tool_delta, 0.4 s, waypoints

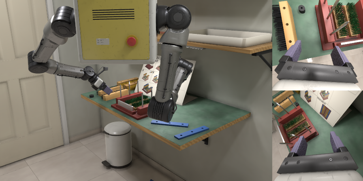R 204 433 1477, -17 64 75, 97 0 22, 70. L -200 533 1654, 67 71 21, 35 -5 -94, 90. Base. Camera 638, -1 31 95, 100 3 0

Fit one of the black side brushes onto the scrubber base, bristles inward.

R500500500 L489394509535518469500 B500500500
